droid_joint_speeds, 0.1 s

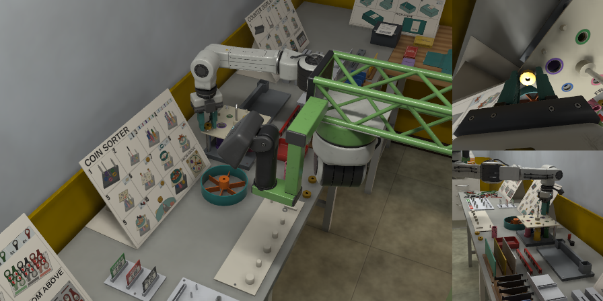R joints 67 95 -94 77 -84 88 53, 831 -242 129, 0 0 -100, -68 -73 0, 32. Torso joints 329. Base. Camera 148 942 1098, 36 -70 -62, -89 -45 -1

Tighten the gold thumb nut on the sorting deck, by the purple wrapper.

[0.02, 0.00, 0.16, 0.03, -0.04, 0.14, -1.96, 0.81, -0.054, 0.000, 0.000, 0.00]
